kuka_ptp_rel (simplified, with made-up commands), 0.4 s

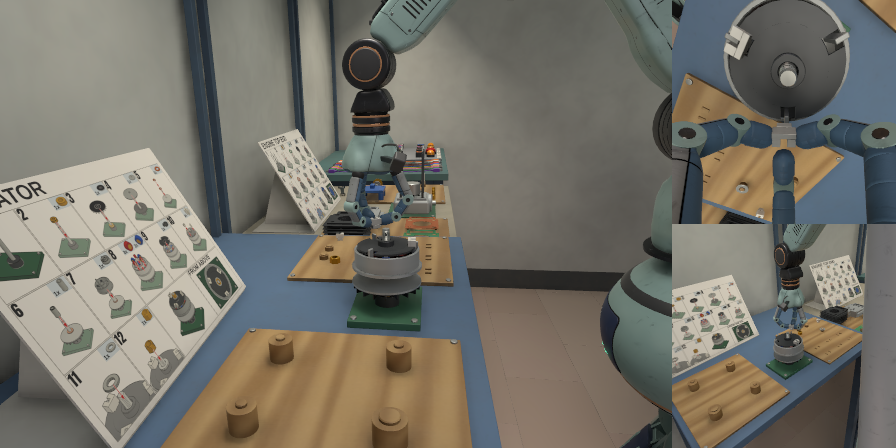R joints -13 18 111 -2 43 -6, 426 102 123, 0 0 -100, 94 35 0, 16, tips 0 -17 132, 15 9 132, -12 6 131. Torso joints 287. Base. Camera 97 789 342, 48 -83 -27, -87 -49 -4

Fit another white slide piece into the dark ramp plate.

PTP_REL {A1 -0.75, A2 0.25, A3 0.45, A4 -0.64, A5 -0.79, A6 -0.44}
GRIP(12.6)
